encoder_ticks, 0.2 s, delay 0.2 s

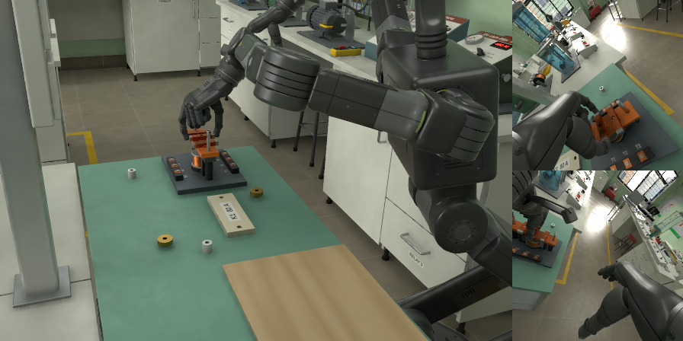R joints 13 124 23 126 105 -62 49, 415 -287 219, 0 0 -100, 100 0 0, 96, tips 15 -12 123, 21 106 124, 4 106 125, -13 107 122, -28 104 102. L joints 117 6 -96 88 70 -93 100, 553 -37 102, 0 0 -100, -94 -33 0, 36, tips 15 -12 124, 15 -81 125, 7 -45 63, -10 -43 56, -22 -42 51. Torso joints 169. Base. Camera 436 1139 556, -1 -91 -42, -100 0 2
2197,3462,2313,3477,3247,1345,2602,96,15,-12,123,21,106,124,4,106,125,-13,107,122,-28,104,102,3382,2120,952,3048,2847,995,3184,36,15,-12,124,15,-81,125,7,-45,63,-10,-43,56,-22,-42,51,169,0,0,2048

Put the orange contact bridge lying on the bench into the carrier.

2197,3462,2313,3477,3246,1345,2602,96,15,-12,123,21,106,124,4,106,125,-13,107,122,-28,104,102,3380,2120,952,3050,2845,996,3186,21,16,-27,122,16,-66,123,7,-45,63,-10,-43,56,-22,-42,51,169,0,0,2048
